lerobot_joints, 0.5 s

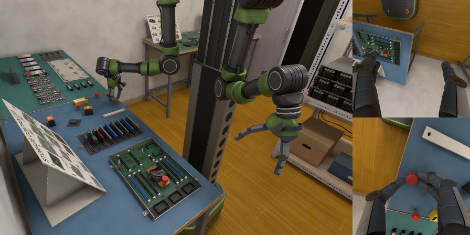R joints 45 -13 102 -37 -105 -70, 224 -452 40, 0 0 -100, 94 35 0, 25, tips 0 -22 145, 12 21 146, -12 21 147. L joints 56 -14 142 -6 -101 -146, 257 430 255, 18 -26 -95, 4 97 -25, 126, tips 0 75 145, 12 -74 147, -12 -74 147. Torso joints 777. Base. Camera 805 569 702, -61 -55 -57, -70 71 7
{"right_j1.pos": 44.6, "right_j2.pos": -13.2, "right_j3.pos": 102.4, "right_j4.pos": -37.1, "right_j5.pos": -104.8, "right_j6.pos": -69.8, "right_grip.pos": 20, "right_thumb_x.pos": 0.0, "right_thumb_y.pos": -21.5, "right_thumb_z.pos": 145.4, "right_index_x.pos": 11.5, "right_index_y.pos": 20.6, "right_index_z.pos": 146.4, "right_middle_x.pos": -11.5, "right_middle_y.pos": 20.9, "right_middle_z.pos": 146.6, "left_j1.pos": 56.3, "left_j2.pos": -14.5, "left_j3.pos": 141.9, "left_j4.pos": -5.6, "left_j5.pos": -100.7, "left_j6.pos": -146.0, "left_grip.pos": 100, "left_thumb_x.pos": 0.0, "left_thumb_y.pos": 75.2, "left_thumb_z.pos": 145.4, "left_index_x.pos": 11.5, "left_index_y.pos": -74.1, "left_index_z.pos": 146.5, "left_middle_x.pos": -11.5, "left_middle_y.pos": -74.1, "left_middle_z.pos": 146.5, "t1.pos": 777.3, "forward.pos": 0.0, "left.pos": 0.0, "turn_left.pos": 0.0}

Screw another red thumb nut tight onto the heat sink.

{"right_j1.pos": 44.5, "right_j2.pos": -13.3, "right_j3.pos": 102.2, "right_j4.pos": -37.1, "right_j5.pos": -104.6, "right_j6.pos": -69.6, "right_grip.pos": 3, "right_thumb_x.pos": 0.0, "right_thumb_y.pos": -15.2, "right_thumb_z.pos": 144.7, "right_index_x.pos": 11.5, "right_index_y.pos": 15.6, "right_index_z.pos": 145.7, "right_middle_x.pos": -11.5, "right_middle_y.pos": 15.6, "right_middle_z.pos": 145.9, "left_j1.pos": 56.3, "left_j2.pos": -14.4, "left_j3.pos": 141.9, "left_j4.pos": -5.6, "left_j5.pos": -100.7, "left_j6.pos": -146.0, "left_grip.pos": 100, "left_thumb_x.pos": 0.0, "left_thumb_y.pos": 75.2, "left_thumb_z.pos": 145.4, "left_index_x.pos": 11.5, "left_index_y.pos": -74.1, "left_index_z.pos": 146.5, "left_middle_x.pos": -11.5, "left_middle_y.pos": -74.1, "left_middle_z.pos": 146.5, "t1.pos": 777.3, "forward.pos": 0.0, "left.pos": 0.2, "turn_left.pos": 0.0}
